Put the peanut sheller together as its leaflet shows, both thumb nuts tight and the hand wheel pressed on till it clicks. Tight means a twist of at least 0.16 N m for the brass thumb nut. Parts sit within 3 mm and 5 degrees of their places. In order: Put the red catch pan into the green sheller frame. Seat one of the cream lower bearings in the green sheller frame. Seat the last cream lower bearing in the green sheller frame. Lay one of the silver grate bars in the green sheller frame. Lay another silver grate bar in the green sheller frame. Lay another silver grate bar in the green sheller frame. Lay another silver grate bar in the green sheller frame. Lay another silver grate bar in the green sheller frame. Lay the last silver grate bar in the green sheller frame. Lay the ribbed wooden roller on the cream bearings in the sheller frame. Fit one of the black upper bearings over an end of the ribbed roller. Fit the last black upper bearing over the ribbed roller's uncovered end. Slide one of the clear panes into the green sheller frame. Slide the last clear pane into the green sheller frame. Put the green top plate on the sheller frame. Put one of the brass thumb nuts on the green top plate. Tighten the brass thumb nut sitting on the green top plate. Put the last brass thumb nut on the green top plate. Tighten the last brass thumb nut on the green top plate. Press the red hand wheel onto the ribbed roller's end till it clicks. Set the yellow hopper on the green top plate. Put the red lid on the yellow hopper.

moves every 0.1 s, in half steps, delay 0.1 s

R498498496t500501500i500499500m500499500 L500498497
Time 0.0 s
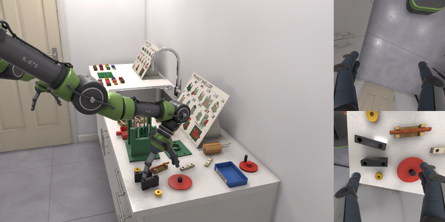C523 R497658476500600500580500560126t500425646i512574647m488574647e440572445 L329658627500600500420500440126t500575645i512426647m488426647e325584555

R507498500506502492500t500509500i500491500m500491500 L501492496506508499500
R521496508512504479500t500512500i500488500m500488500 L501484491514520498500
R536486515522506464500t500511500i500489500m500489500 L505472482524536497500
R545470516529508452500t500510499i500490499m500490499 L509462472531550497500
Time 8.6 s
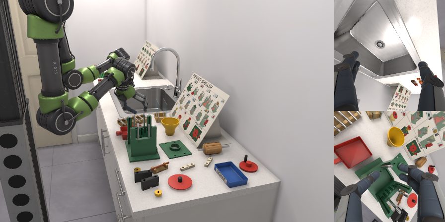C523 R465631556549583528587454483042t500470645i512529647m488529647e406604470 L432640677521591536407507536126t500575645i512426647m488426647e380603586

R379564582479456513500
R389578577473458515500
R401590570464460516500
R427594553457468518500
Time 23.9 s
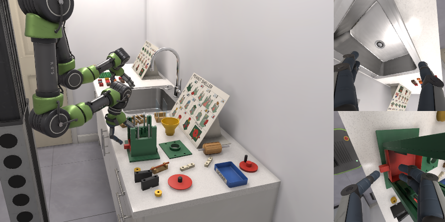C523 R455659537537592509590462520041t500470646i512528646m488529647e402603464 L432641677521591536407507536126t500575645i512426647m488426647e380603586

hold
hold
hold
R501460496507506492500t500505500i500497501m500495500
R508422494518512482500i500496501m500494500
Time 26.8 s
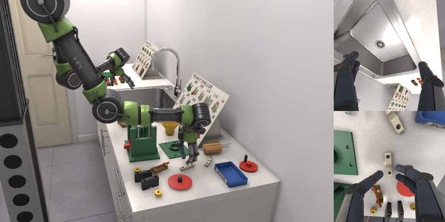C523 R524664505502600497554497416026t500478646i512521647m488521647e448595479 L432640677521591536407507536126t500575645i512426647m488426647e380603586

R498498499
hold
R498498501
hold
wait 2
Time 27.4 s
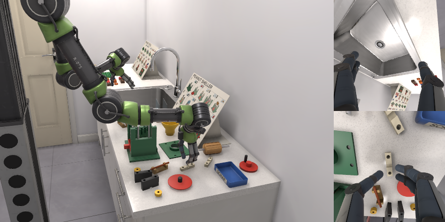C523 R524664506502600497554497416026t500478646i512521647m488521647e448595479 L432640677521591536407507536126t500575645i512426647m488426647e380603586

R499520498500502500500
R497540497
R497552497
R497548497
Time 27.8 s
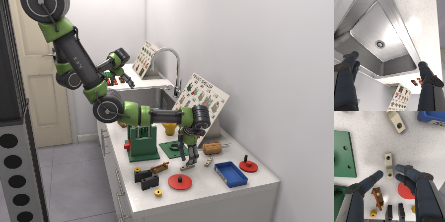C523 R524668505502600497554497416026t500478646i512521647m488521647e448595479 L432640677521591536407507536126t500575645i512426647m488426647e380603586

R497532497
hold
hold
hold
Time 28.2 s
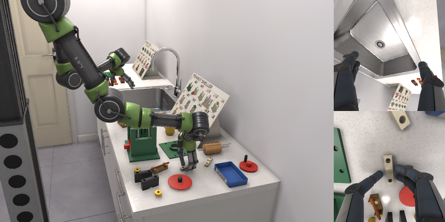C523 R524673505502600497554497416026t500478646i512521647m488521647e450594479 L432640677521591536407507536126t500575645i512426647m488426647e380603586

R498498499500502500500t500504500i500495500m500496500
Rt500505500m500495500
Rt500505500i500495500m500495500
Rt500505500i500495500m500495500
Rt500505500i500495500m500495500
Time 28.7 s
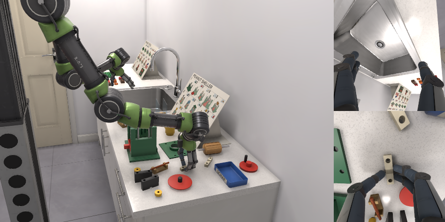C523 R524673505502600497553497415017t500483646i512516647m488516647e450594479 L432640677521591536407507536126t500575645i512426647m488426647e380603586

Rt500505500i500495500m500495500
R498500499t500504498i500497498m500497498
R498500499t500512494i500491496m500491496
Rt500519490i500485493m500485493
R498494499t500520490i500484493m500484493
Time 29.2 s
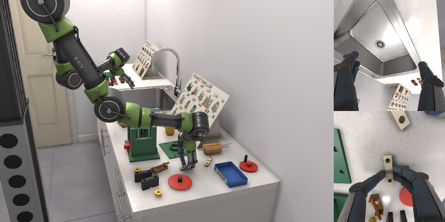C523 R524674505502600497553497415011t500486645i512514647m488514646e450594479 L432640677521591536407507536126t500575645i512426647m488426647e380603586

R491474502498502499500i500483493m500483493
R482450505498506499500
R460420515498510499500
R436400526500514500500
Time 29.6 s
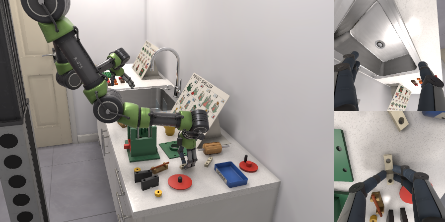C523 R523669506502600496551496414010t500487644i512514646m488514646e445596479 L432640677521591536407507536126t500575645i512426647m488426647e380603586

R414388535500516500500
R402384541498516499500
R395384541498516499500
R392386545498516499500
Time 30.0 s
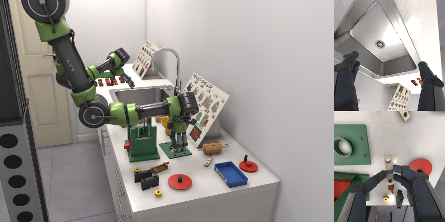C523 R510651512502600496544495410010t500487644i512514646m488514646e430601478 L432640677521591536407507536126t500575645i512426647m488426647e380603586

R390390546499516502500
R387396547499518502500
R383406548499518502500
R383420548499518502500
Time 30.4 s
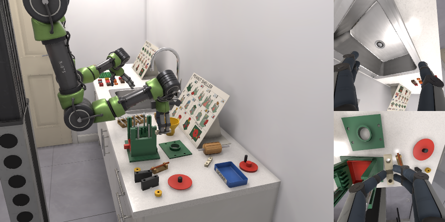C523 R494635518502600495536494407010t500487644i512514646m488514646e421603477 L432641677521591536407507536126t500575645i512426647m488426647e380603586

R402458539500518500500
R427494528500516500500
R456512516
R479510506499506502500
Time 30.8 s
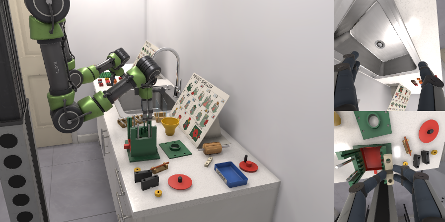C523 R477627526502600494525493404010t500487644i512514646m488514646e410604474 L432641677521591536407507536126t500575645i512426647m488426647e380603586

hold
R498500499
hold
Rt500518492
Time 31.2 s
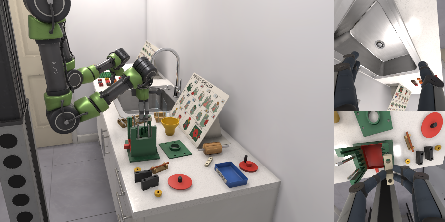C523 R476628526501600493524493403010t500487644i512514646m488514646e410604474 L432641677521591536407507536126t500575645i512426647m488426647e380603586

R496502499
R494506500502498499500
R493512502502496499500
R494514500
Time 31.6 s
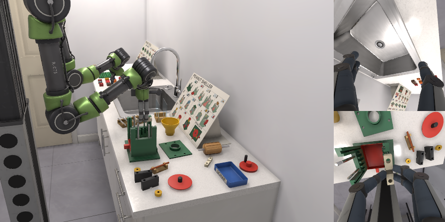C523 R475628527502600494524494403010t500487644i512514646m488514646e409604473 L432640677521591536407507536126t500575645i512426647m488426647e380603586

R496514499
R499512498
R499510498
R498510499
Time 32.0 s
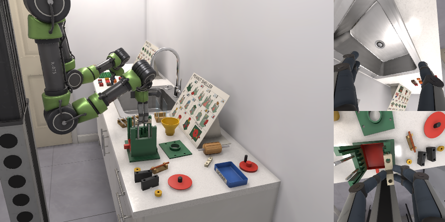C523 R475631527502600494525494403010t500487644i512514646m488514646e408604473 L432641677521591536407507536126t500575645i512426647m488426647e380603586

R498508499
hold
hold
hold
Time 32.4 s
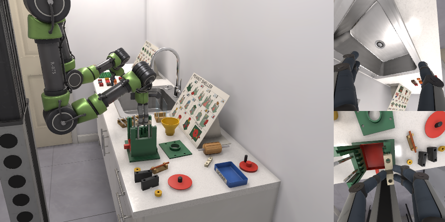C523 R475632527502600494525494403010t500487644i512514646m488514646e408604473 L432640677521591536407507536126t500575645i512426647m488426647e380603586

R498520499
R498540499
R498556499
R496564499
R498564499
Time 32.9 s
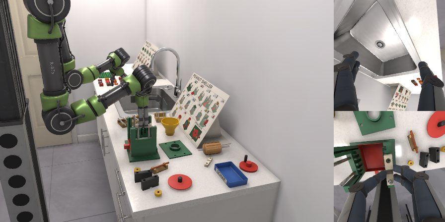C523 R475638527502600494525494403010t500487644i512514646m488514646e406604472 L432640677521591536407507536126t500575645i512426647m488426647e380603586

R498562499
R498550499
R498536499
R498520499
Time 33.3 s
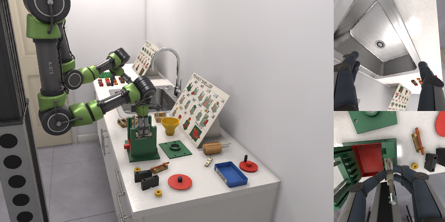C523 R475648527502600494525494403010t500487644i512514646m488514646e404604471 L432640677521591536407507536126t500575645i512426647m488426647e380603586

Rt500517493i500482492m500482492
hold
hold
Rt500513495i500487495m500487495
